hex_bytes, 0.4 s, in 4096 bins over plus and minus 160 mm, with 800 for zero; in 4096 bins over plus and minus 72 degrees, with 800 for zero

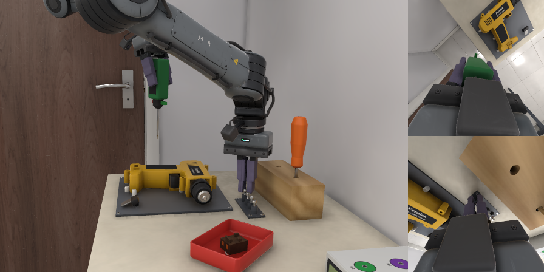R 99 268 804, 0 100 0, 93 0 -37, 8. L -118 57 1046, 24 95 -22, -64 -1 -77, 46. Base. Camera 297, 0 19 98, 100 -2 0

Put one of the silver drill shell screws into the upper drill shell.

80B7FC79B800800800FFF8008008008008008009BE800800800
